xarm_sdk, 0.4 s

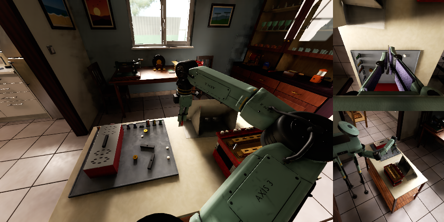R 687 -150 204, 1 0 -100, -100 -6 -1, 3. Base. Camera 243 -11 572, 81 -11 -58, -13 -99 0
arm.set_servo_cartesian([687.0, -150.2, 204.0, -179.5, 0.1, -86.6])
arm.set_gripper_position(20)
base.move(0.0, 0.0, 0.0)

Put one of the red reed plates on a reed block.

arm.set_servo_cartesian([627.5, -254.6, 224.4, -179.9, 0.1, -86.6])
arm.set_gripper_position(3)
base.move(0.0, -0.1, 0.0)
